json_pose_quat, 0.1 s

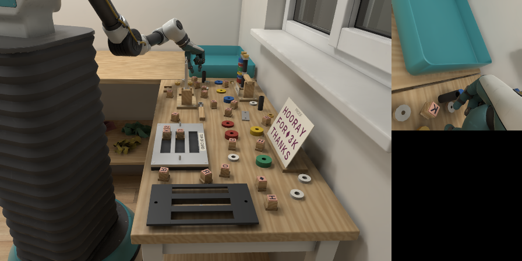R 570 -365 73, -13 -21 -97, 84 -54 0, 14, tips 15 26 124, 15 68 126, 6 43 74, -10 40 66, -21 39 60. Base. Camera -762 -771 473, 85 25 -46, 30 -95 2
{"arm": {"position": [0.570, -0.365, 0.073], "rotation": [0.063, 0.870, 0.476, -0.109], "gripper": 0.014, "thumb": [0.015, 0.026, 0.124], "index": [0.015, 0.068, 0.126], "middle": [0.006, 0.043, 0.074], "ring": [-0.010, 0.040, 0.066], "little": [-0.021, 0.039, 0.060]}, "base": [0.000, 0.000, 0.000]}

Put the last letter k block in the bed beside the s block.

{"arm": {"position": [0.588, -0.352, 0.066], "rotation": [0.064, 0.861, 0.492, -0.113], "thumb": [0.015, 0.026, 0.125], "index": [0.015, 0.067, 0.125]}}
